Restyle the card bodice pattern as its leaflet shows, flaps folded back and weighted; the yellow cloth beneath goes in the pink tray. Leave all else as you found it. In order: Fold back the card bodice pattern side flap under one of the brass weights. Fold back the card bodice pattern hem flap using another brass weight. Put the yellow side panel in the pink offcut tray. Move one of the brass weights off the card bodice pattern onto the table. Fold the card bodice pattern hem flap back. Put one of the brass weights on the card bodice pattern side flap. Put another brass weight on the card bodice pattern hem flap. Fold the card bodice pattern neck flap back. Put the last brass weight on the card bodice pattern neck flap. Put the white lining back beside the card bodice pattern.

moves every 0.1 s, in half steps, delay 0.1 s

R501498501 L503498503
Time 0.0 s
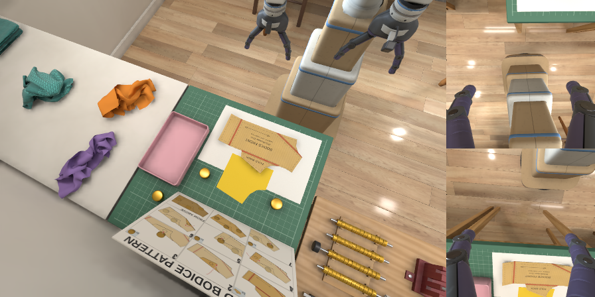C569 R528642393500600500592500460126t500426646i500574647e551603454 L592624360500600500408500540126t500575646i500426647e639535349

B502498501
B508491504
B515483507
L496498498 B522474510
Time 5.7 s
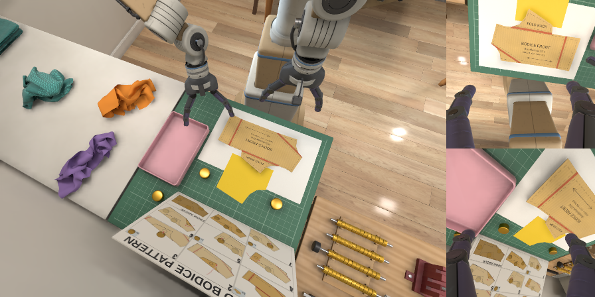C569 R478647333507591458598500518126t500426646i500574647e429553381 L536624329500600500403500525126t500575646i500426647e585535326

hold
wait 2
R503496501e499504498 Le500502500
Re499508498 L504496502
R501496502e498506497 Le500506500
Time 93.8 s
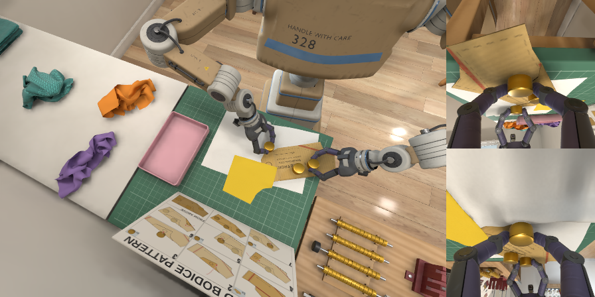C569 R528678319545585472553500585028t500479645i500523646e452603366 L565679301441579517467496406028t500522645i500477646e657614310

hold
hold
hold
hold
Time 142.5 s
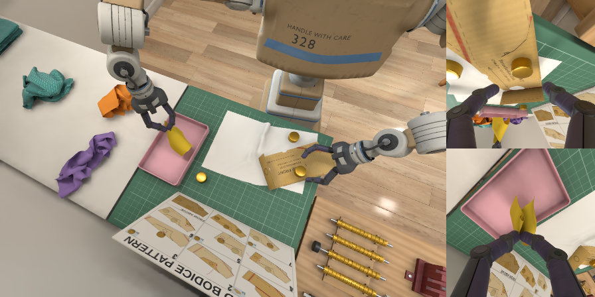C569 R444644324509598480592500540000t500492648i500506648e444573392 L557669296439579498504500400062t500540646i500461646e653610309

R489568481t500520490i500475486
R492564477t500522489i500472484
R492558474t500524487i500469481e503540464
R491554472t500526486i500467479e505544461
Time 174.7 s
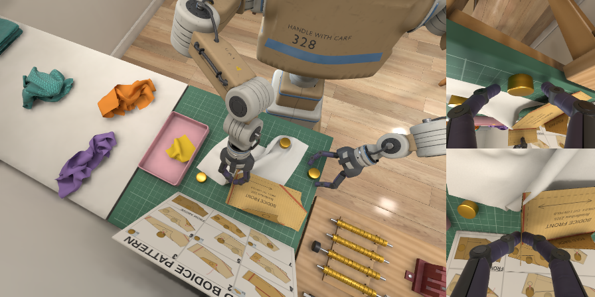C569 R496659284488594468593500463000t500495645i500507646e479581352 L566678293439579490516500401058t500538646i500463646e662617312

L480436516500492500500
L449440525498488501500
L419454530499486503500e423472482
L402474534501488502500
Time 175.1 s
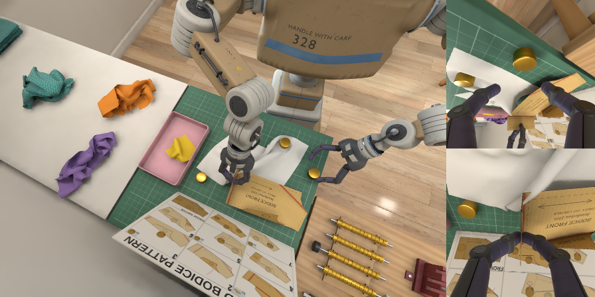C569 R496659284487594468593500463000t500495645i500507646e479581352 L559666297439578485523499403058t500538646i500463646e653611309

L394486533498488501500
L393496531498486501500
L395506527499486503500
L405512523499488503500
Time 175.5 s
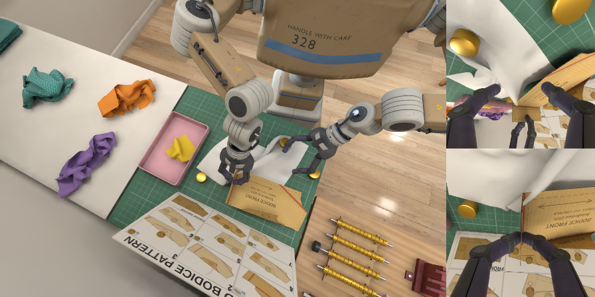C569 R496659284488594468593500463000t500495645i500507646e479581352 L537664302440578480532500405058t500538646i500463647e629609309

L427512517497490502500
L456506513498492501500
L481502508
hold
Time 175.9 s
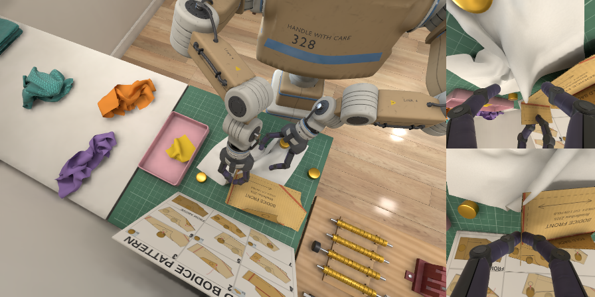C569 R496659284488594468593500463000t500495645i500507646e479581352 L524667305441577476538500407058t500538646i500463647e618610312

hold
hold
hold
hold
L504498499
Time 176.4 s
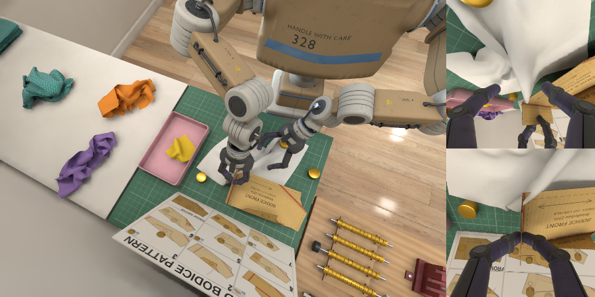C569 R496659284488594468593500463000t500495645i500507646e479581352 L523667305441577475538500408058t500538646i500463647e618610313

hold
hold
hold
L498510501t500495500i500505500
L494522499
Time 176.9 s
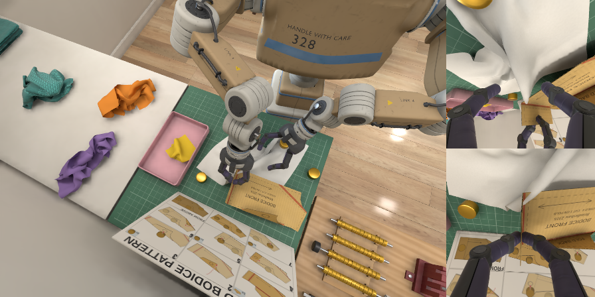C569 R496659284488594468593500463000t500495645i500507646e479581352 L524667305441577475538500408058t500538646i500463647e618611312

L493528497t500495500i500505500
L494526499t500495500i500505500
L494526499499500503500t500495500i500505500
L494522499t500495500i500505500
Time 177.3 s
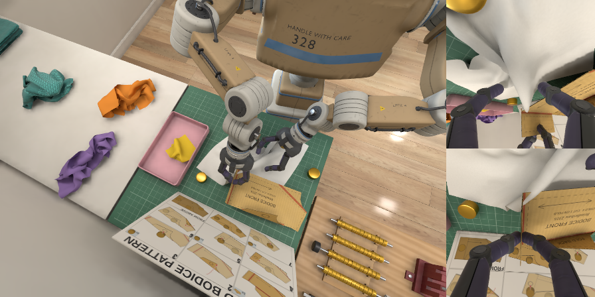C569 R496659284488594468593500463000t500495645i500507646e479581352 L522673304441577476538500408045t500531646i500469647e617615313

L497512499t500495500i500505500
Lt500495500i500505500
Lt500495500i500505500
Lt500495500i500505500
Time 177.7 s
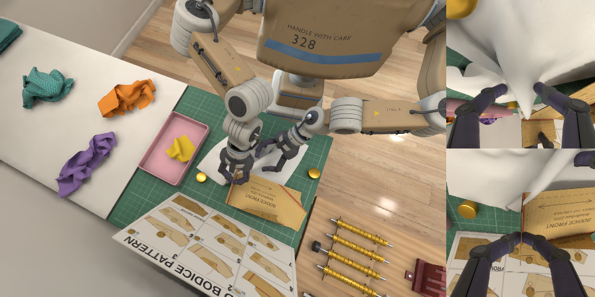C569 R496659284488594468593500463000t500495645i500507646e479581352 L521676304440576475538500408035t500526646i500474647e617617314

Rt500521487i500473485 Lt500495500i500505500
Lt500495500i500505500
Lt500495500i500505500
Lt500495500i500505500
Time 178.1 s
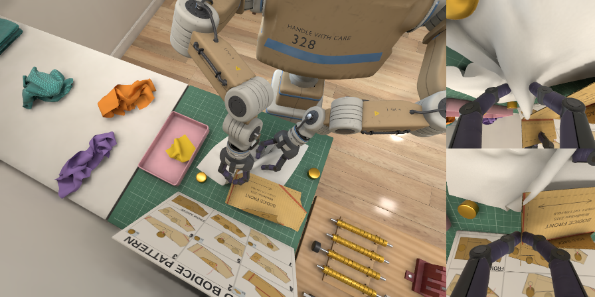C569 R496659284488594468593500463000t500495645i500507646e479581352 L521676304440576475538500408023t500520646i500480647e617617314

Lt500495500i500505500
Lt500495500i500505500
Lt500495500i500505500
Lt500495500i500505500
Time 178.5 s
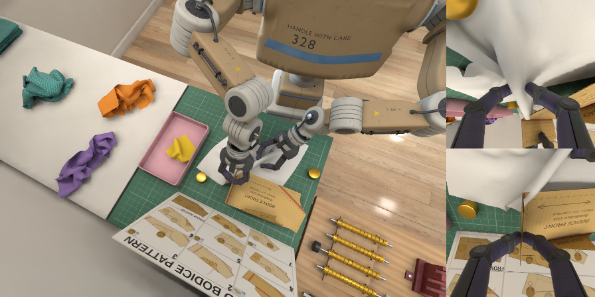C569 R496659284488594468593500463000t500495645i500507646e479581352 L521676304440576475538500408011t500513646i500485647e617617314

Lt500495500i500505500
Lt500495500i500505500
Lt500495500i500505500
L502498503t500495500i500506500
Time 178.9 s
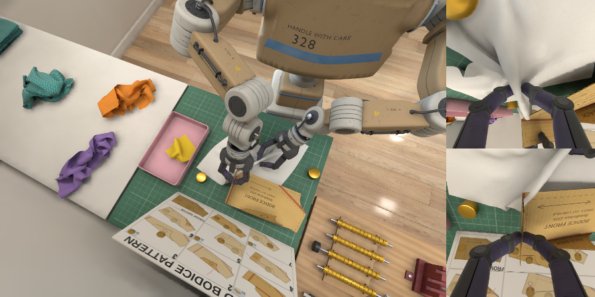C569 R496659284488594468593500463000t500495645i500507646e479581352 L521676304440576475538500408000t500507646i500491647e617617314

L503498508t500494499i500507499
L502498513t500494499i500508499
L502498518t500489495i500515493
L502498521t500480489i500527485
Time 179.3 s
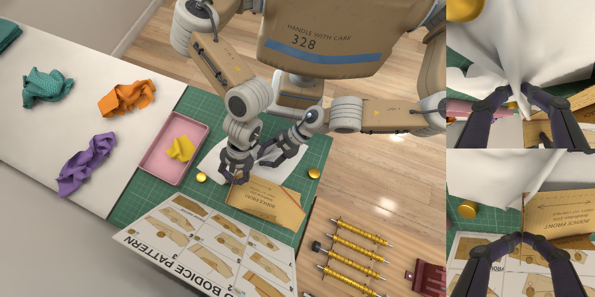C569 R496659284488594468593500463000t500495645i500507646e479581352 L521676305440576475538500408000t500507648i500491649e617617314

L502498521t500473484i500536477
L503498519
L503498519
L503498519
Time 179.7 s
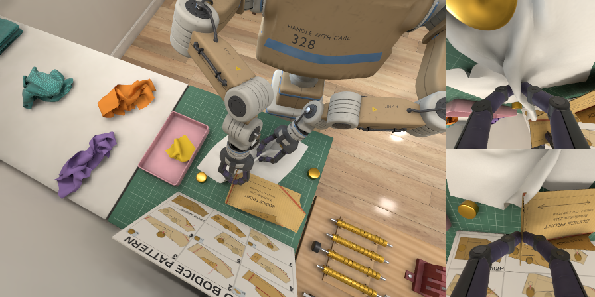C569 R496659284488594468593500463000t500495645i500507646e479581352 L521676309440576475538500408000t500506648i500491648e616618314

L503498519
L502498518
hold
hold
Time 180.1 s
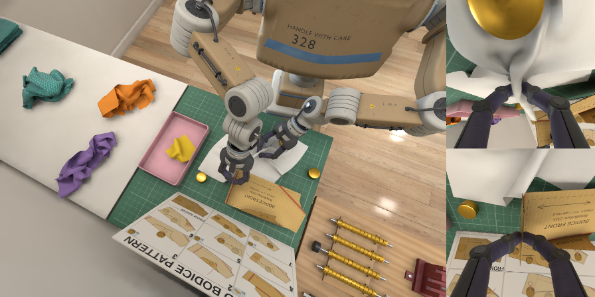C569 R496659284488594468593500463000t500495645i500507646e479581352 L521676312440576475538500408000t500506648i500491648e616618314

hold
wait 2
L509494506e505492497
L517494508
L522494507
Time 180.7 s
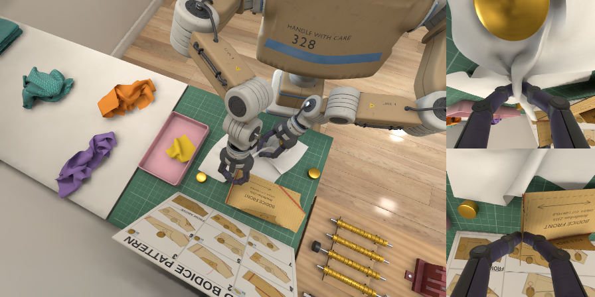C569 R496659284488594468593500463000t500495645i500507646e479581352 L522676313440576475538500408000t500506648i500491648e616617314

L523494509
L521494510
L519494507
L513496506
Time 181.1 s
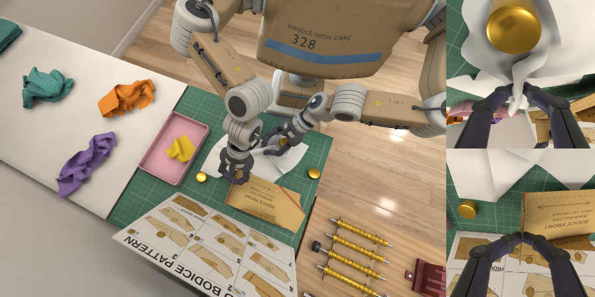C569 R496659284488594468593500463000t500495645i500507646e479581352 L526676315440576475538500408000t500506648i500491648e619617313

hold
hold
hold
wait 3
R492504498498502501500 L508498497
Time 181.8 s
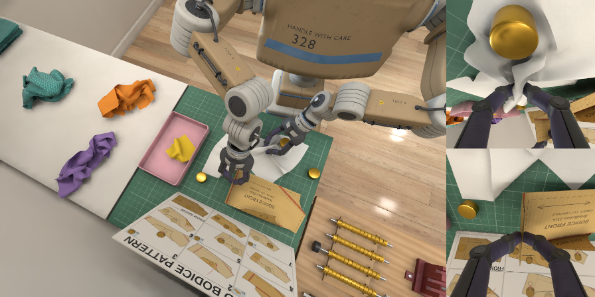C569 R496659284488594468593500463000t500495645i500507646e479581352 L527675315440576475538500408000t500506648i500491648e620617313

R484510494497506502500 L516500492
R480516492497508502500 L521502488
R480516492497508502500 L521504488
R482520495498506501500 L519504489
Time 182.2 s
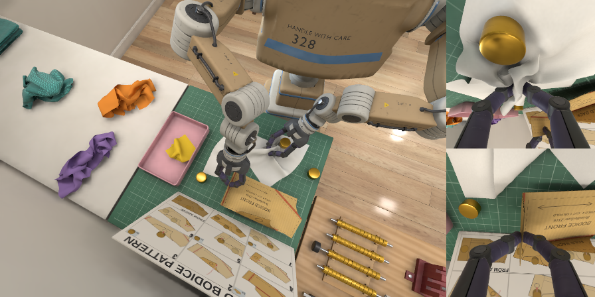C569 R492662282485593467591500458000t500495645i500507646e479583351 L531676312440576475538500408000t500506648i500491648e624618312

R486522497498504501500i500472484 L519502489
R493526500 L519500489
R497528502 L518500491
R499528503 L513500494
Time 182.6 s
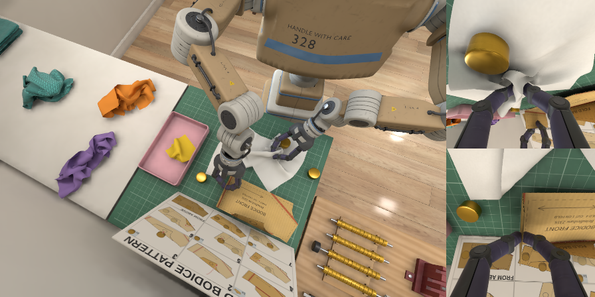C569 R490667282484593467590500457000t500495645i500507646e478586351 L534677310440576475538500408000t500506648i500491648e627618311

R499524506
R501512504
hold
hold
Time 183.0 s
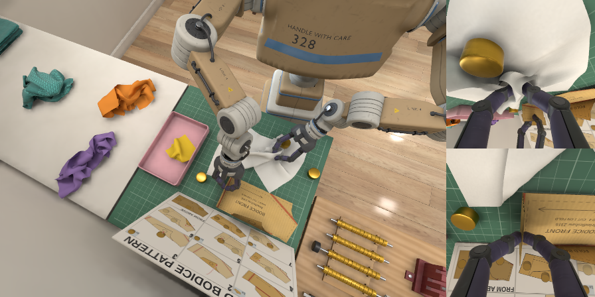C569 R489672282484593467590500457000t500495645i500507646e477589350 L535677309440576475538500408000t500506648i500491648e629618311

hold
L497498514
R501498502 L493498526
R501502502 L491496533
R501508502 L492496527
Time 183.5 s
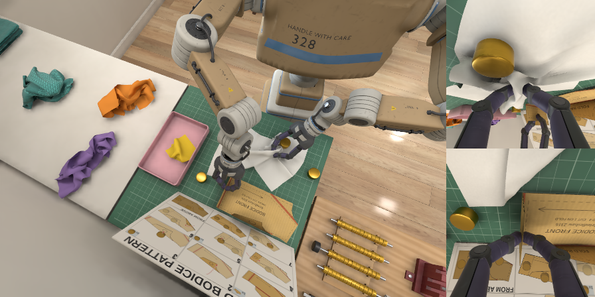C569 R489672282484593467590500457000t500495645i500507646e477589350 L534677313440576475538500408000t500506648i500491648e626619311

R501508502 L493496519
R499506503
R501502504 L502498503
R502500503
